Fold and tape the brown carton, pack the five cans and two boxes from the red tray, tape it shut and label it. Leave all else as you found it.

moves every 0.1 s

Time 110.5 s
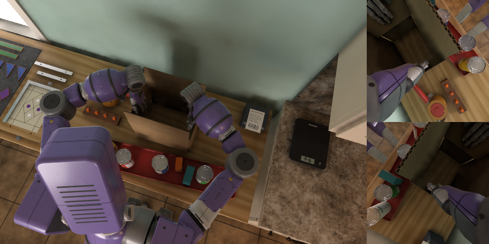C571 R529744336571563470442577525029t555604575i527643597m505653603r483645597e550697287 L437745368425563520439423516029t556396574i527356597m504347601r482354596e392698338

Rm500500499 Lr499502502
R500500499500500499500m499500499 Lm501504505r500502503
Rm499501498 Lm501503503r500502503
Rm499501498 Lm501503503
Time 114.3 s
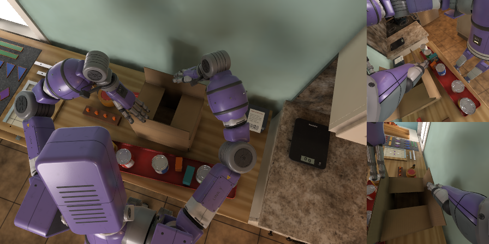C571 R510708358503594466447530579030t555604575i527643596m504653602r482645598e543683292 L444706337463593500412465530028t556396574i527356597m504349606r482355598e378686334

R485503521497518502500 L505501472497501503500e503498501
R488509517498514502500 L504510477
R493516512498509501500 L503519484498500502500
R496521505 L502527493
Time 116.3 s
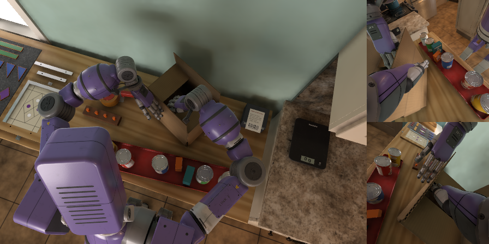C571 R508739345528595483427532561026t546607574i527643596m505653602r482645597e555700281 L455737354460591498414463534028t556396574i527356597m504349606r485356599e389701338

R499508500501496499500t513496500 Lr493499499
Rt515495500 Lr492499498
R499500499500498499500t516494500 L501499501r492497496
L501499501r492499498
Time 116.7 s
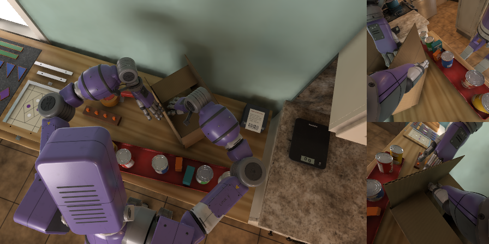C571 R508741345529595484426532559029t555604574i527643596m505653602r482645597e555700281 L455739355459591497414462533028t556396574i527356597m504349606r481357600e390701338

Rt509496500 Lr496498496
Rt507497500
Rt506497500 Lr498498497
Rt503499500r499502498 Lr499498496
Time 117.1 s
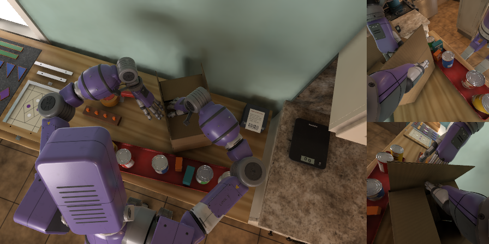C571 R508741345529594485426532559032t562601575i527643596m505653602r483644599e555700281 L455739355459591497413462533028t556396574i527356597m504349606r478357599e389701338

hold
Rt501500499r499502497 Lr500498497
Rt500501499r499502497 Lr501497496
Rt499501499 L500500498r501496496
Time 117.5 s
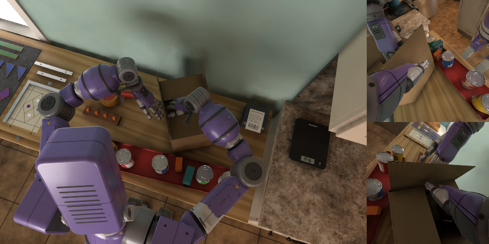C571 R508741345529594485426532559032t562601575i527643596m505653602r483644598e555700281 L455739355459591497413462532028t556396574i527356597m504349606r478358599e389700338

Rt498501499r499502497 L496503488501501499500r502495496
R499500500t498502499 L493507477503501498500r502496496
R498500499499500499500t496502500r499501499 L495508470503501498500r504499500
R498499499t498501500 L500507466503502499500r503501502
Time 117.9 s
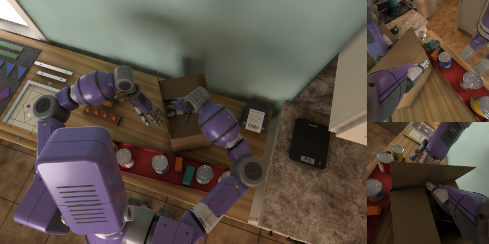C571 R507741345530594484426533558030t559603574i527643596m505653602r482646596e555700281 L453741347461592501413463532028t556396574i527356597m504349606r480354595e384703336

R497499499498501499500t498501501r500499501 L506507465503502499500
R497499498498501499500t497501500r501499502 L508507467502501499500
Rt499500500 L510505474501500499500r500501501
Rt496501500 L512503481
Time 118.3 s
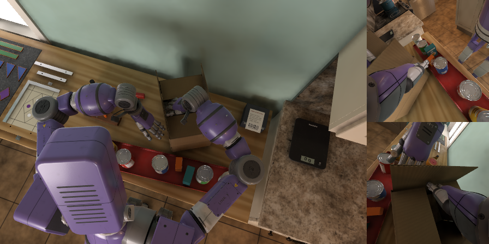C571 R506741344531593482427535558030t556604574i527643596m505653602r482645597e554700283 L456743334462592505413462532028t556396574i527356597m504349606r482355597e383705336

R501500498t495502500 L514502484500498500500
R502500495500499499500t497501500 L516501483500495500500e512497503
R503500493500497500500t497501500 L518500481500491500500
R503500492500496500500t502499500 L519500479500489499500r500499499
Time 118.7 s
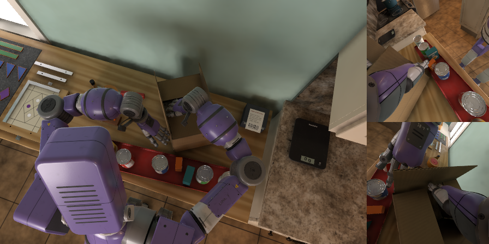C571 R507741342531593483426536557028t552605575i527643596m505653602r482645598e555699281 L463744326461592503411462526028t556396574i527356597m504349606r483357600e388704337

R502500492500496500500t503499499 L519500478499488499500r500498498
R501500491500497500500t506499499 L518500478500488500500
R499500492500497500500t505499499 L519500478500487500500
R497500492500496500500 L519500479500486500500r499497497
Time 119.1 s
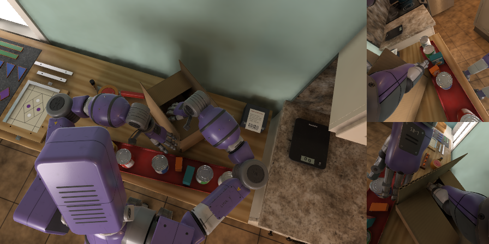C571 R508741339532593484423535553029t555604574i527643596m505653602r482645598e557700279 L471744317462592496408462509028t556396574i527356597m504349606r483357599e396704338

R495500493499496500500 L518500482500486499500
R493500494499496500500 L516500484500487499500r499497497
R490500494500496500500 L515500487500487500500r499498497
R488500494500496500500 L513500489500487500500r499497496
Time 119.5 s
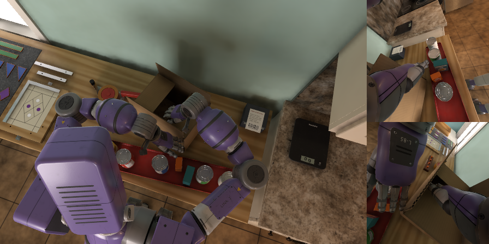C571 R505741336533593486420536548029t556604574i527643596m505653602r482645598e557700279 L478744309463592488408462491028t556396574i527356597m504349606r483354597e404704339

R487500494500496500500 L511500492500487500500r499499498
R488500495500497500500 L509500494500489500500
R492500497500498500500 L505500497500493500500r499499498
L502500499
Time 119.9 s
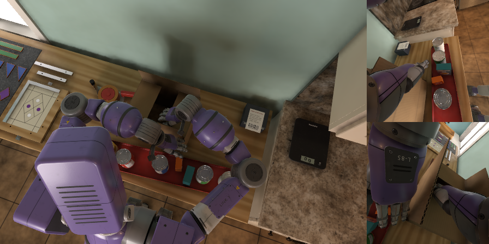C571 R500741334534593487418536545029t556604574i527643596m505653602r482645598e556700280 L482744306466592483410462477028t556396574i527356597m504349606r483356599e408703339

Lr499497496
Lr499497495
R500498501 L497500500r499497495
R502486506499503501500 L486500499500501500500r499497494e485497501
R503472513498506502500t500500501 L473500499500503500500r499497496
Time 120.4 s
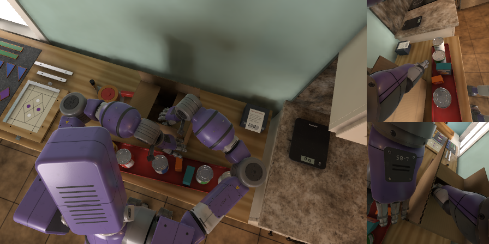C571 R501739335533593486419535546030t557604574i527643596m505653602r482645598e555699281 L479744306466592483410462477028t556396574i527356597m504349606r482356599e405703339

R502461516497509504500 L466500503499504500500r500498497
R501457515496512505500t498500500 L465500507499505500500
R501453515495514506500t500500499e489475511 L465500512499505500500
R501455515494514506500t499501500e487474511 L465500514499505500500r500498498
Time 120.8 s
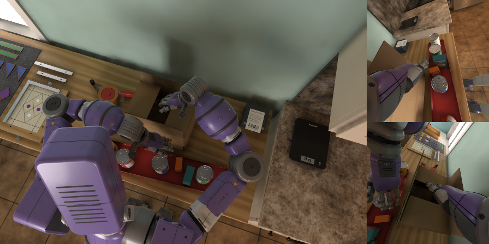C571 R501721341523594476425533557030t558603574i527643596m505653602r482645598e551691285 L465744309465592484409463484028t556396574i527356597m504349606r482356599e390704337

R502461519494515506500t499501500 L465500515499505500500
R503468524495516506500 L465499515499505500500r500498497
R504480530495515505500t501500500 L469500515499504501500r500497497
R505488535495515505500 L474500514500503501500
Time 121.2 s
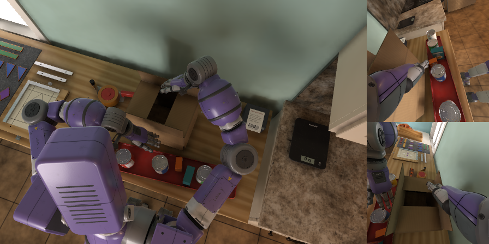C571 R501707350508593465436532570029t557604574i527643596m505653602r482645598e544683291 L451744315464592486408463490028t556396574i527356597m504349606r482355598e373704332

R506499539495514505500 L483500511500502500500
R507509539496512505500t499500500 L492500507r500501501
R505520527497508503500t498501500 L499500505r500502502
R503528513499505501500 L502500504r500502502
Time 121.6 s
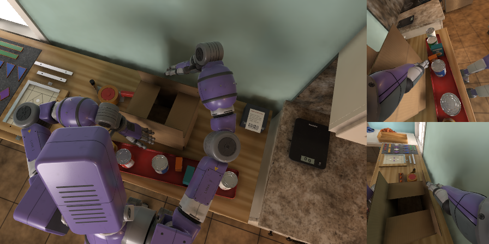C571 R503710364495591458446533577030t557603574i527643596m505653602r482645598e532682299 L446744319464592486407463492028t556396574i527356597m504349606r482354597e368704330

R501532503t499500500 L502500504
R500531499 L502500504
R499520498e509510496
Rt500500501
